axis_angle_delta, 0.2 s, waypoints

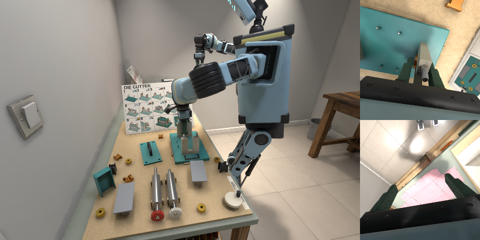R 382 -202 1144, 0 0 -100, 0 100 0, 110. L 323 325 910, -4 -2 -100, 50 -86 0, 33. Base. Camera 39 1080 1359, 34 -83 -43, -93 -36 -3

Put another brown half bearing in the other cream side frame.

right position: 0.0 0.0 0.0
left position: 0.0 0.0 1.3; gripper: 4.0
base: 0.0 0.0 0.0
